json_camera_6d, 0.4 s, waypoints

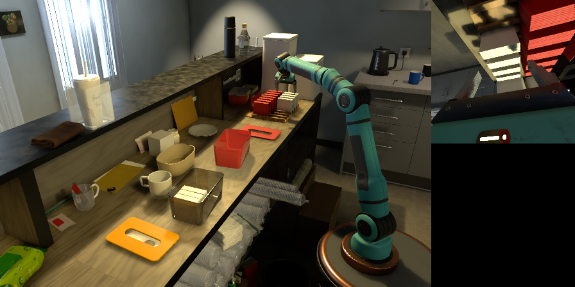R 443 -335 2133, 22 65 73, -88 -18 43, 102. Base. Camera 774, -2 -90 -43
{"arm": {"position": [0.443, -0.335, 2.133], "rotation": [-0.413, 0.741, -0.529, -0.883, -0.184, 0.431], "gripper": 0.102}, "base": [0.000, 0.000, 0.000]}

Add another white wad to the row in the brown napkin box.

{"arm": {"position": [0.441, -0.298, 2.143], "rotation": [-0.468, 0.391, -0.793, -0.883, -0.186, 0.430], "gripper": 0.102}, "base": [0.000, 0.000, 0.000]}
